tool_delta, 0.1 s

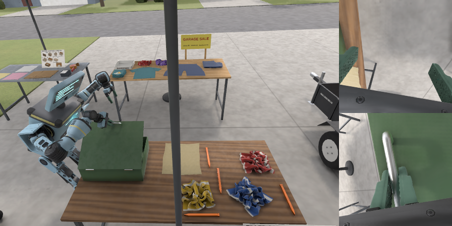R -472 919 1244, 48 74 47, -3 55 -83, 12. L -548 913 1622, 29 96 -3, 12 -1 99, 110. Base. Camera 1265, -3 56 83, 100 5 0

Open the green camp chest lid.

R518508470510500505496 L500499500500500500500 B500500500
